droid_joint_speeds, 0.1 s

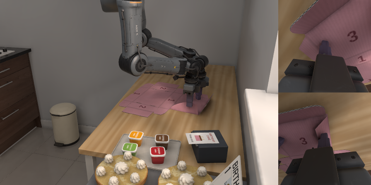R joints -4 0 -40 84 16 -81 51, 319 -18 42, 0 0 -100, -46 -89 0, 0. L joints 1 3 -19 76 -12 -76 -41, 397 132 14, 0 0 -100, -95 -31 0, 0. Torso joints 695. Base. Camera 71 -1261 648, -1 92 -39, 100 0 -2

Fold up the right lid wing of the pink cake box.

[0.07, -0.14, 0.06, -0.41, -0.05, 0.28, 0.00, 1.00, 0.00, 0.00, 0.00, 0.00, 0.00, 0.00, 0.00, 1.00, 0.000, 0.000, 0.000, 0.00]
